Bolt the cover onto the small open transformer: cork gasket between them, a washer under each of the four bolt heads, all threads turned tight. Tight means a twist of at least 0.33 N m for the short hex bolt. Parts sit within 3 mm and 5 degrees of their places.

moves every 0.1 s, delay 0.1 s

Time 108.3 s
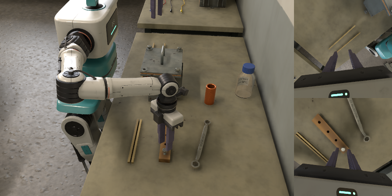C536 R515707459500600500542500409036e443629444 L512661664500600500436500423047e465626714

R501513500500524500500
R500509500500512500500
R500506500
hold
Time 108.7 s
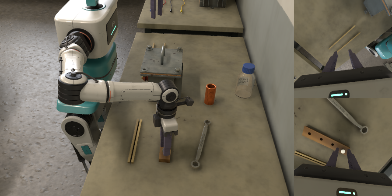C536 R516711459500600500520500402036e443630444 L512661664500600500436500423047e465626714

R500501500500500500500
hold
hold
R500500500500500500465
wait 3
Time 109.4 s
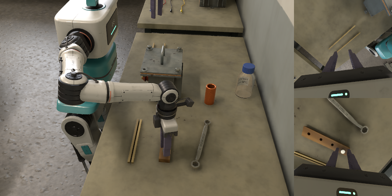C536 R516712459500600500520500402031e443630444 L512661664500600500436500423047e465627714

hold
hold
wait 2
R500487500500496500500
R500474500500491500500
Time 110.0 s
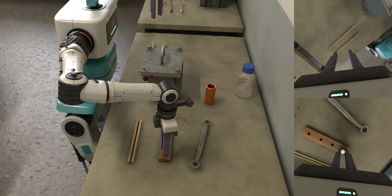C536 R516711459500600500521500402017e443630444 L512661664500600500436500423047e465627714

R499465503500478500500
R498463507500464500500
R496466516500458500500
R495472525500458501500
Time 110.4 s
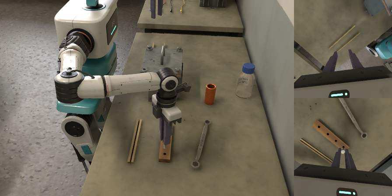C536 R515696462501600500557499418017e441628444 L512661664500600500436500423047e465626714

R493477531500458501500
R492481533500457501500
R492483535500457500500
R493483535500457500500e508488504
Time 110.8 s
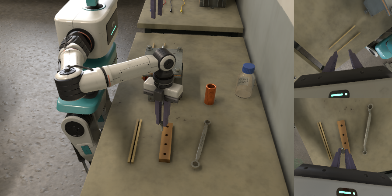C536 R512686475500600499595500469017e444625445 L512661664500600500436500423047e465626714

R492483535501458501500
R492483535501458501500
R492484535500457501500
R492484535500457500500
